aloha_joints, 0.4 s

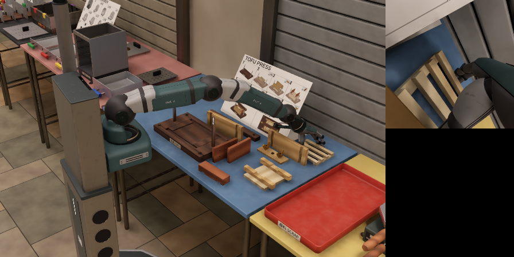R joints 15 76 46 16 -32, 822 -211 834, 7 -35 -94, 99 17 1, 96, tips 15 -18 120, 21 111 121, 4 110 123. Torso joints 653. Base. Camera -455 -1475 1965, 42 75 -51, 87 -49 -1
[0.264, 1.320, 0.795, 0.288, -0.553, 1.00, 0.015, -0.018, 0.120, 0.021, 0.111, 0.121, 0.004, 0.110, 0.123, 0.653, 0.000, 0.000, 0.000]

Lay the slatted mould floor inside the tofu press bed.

[0.262, 1.193, 0.863, 0.342, -0.551, 1.00, 0.016, -0.004, 0.124, 0.021, 0.102, 0.125, 0.004, 0.104, 0.124, 0.653, 0.000, 0.000, 0.000]
